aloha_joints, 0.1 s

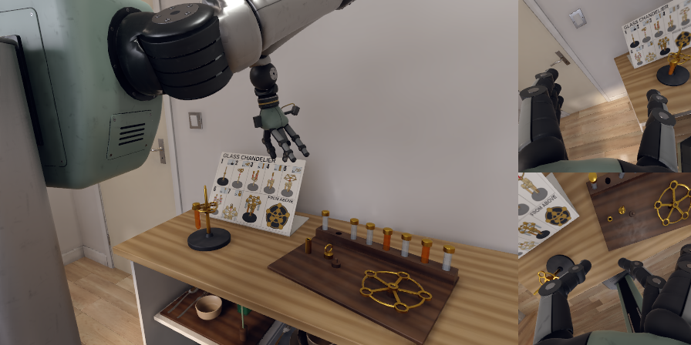R joints 122 38 -124 111 -74 10 -71, 527 -253 1149, 11 -14 -98, -66 -75 3, 40, tips 0 -30 145, 23 103 129, 0 28 147, -23 103 129. L joints -31 32 65 142 -68 -4 135, 424 412 1217, 89 -24 -38, -40 -81 -43, 126, tips 0 76 145, 23 -74 147, 0 -74 147, -23 -74 147. Torso joints 882. Base. Camera -352 -468 1345, 92 29 -26, 29 -96 -3
[-0.549, 0.553, 1.140, 2.475, -1.189, -0.073, 2.351, 1.00, 0.000, 0.076, 0.145, 0.023, -0.074, 0.147, 0.000, -0.074, 0.147, -0.023, -0.074, 0.147, 2.137, 0.655, -2.171, 1.931, -1.292, 0.172, -1.243, 0.32, 0.000, -0.030, 0.145, 0.023, 0.103, 0.129, 0.000, 0.028, 0.147, -0.023, 0.103, 0.129, 0.882, 0.000, 0.000, 0.000]

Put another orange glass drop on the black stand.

[-0.549, 0.555, 1.139, 2.475, -1.190, -0.074, 2.353, 1.00, 0.000, 0.076, 0.145, 0.023, -0.074, 0.147, 0.000, -0.074, 0.147, -0.023, -0.074, 0.147, 2.167, 0.758, -2.209, 1.900, -1.324, 0.162, -1.332, 0.32, 0.000, -0.030, 0.145, 0.023, 0.103, 0.129, 0.000, 0.028, 0.146, -0.023, 0.103, 0.129, 0.882, 0.000, 0.000, 0.000]
